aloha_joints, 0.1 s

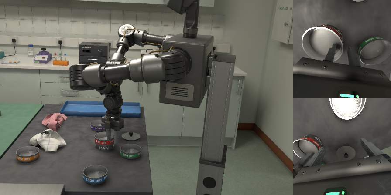R joints 99 5 -130 107 -50 -2 -172, 448 -93 104, 0 0 -100, 0 -100 0, 110. L joints 80 8 -114 108 -69 -17 84, 389 72 50, 0 0 -100, -97 25 0, 35. Torso joints 877. Base. Camera -168 1400 743, 27 -92 -30, -96 -29 5
[1.389, 0.137, -1.983, 1.882, -1.202, -0.302, 1.472, 0.32, 1.728, 0.093, -2.276, 1.865, -0.866, -0.033, -3.010, 1.00, 0.877, 0.000, 0.000, 0.000]

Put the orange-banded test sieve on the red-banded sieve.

[1.412, 0.140, -1.967, 1.910, -1.221, -0.285, 1.498, 0.32, 1.728, 0.093, -2.276, 1.866, -0.866, -0.034, -3.009, 1.00, 0.877, 0.000, 0.000, 0.000]
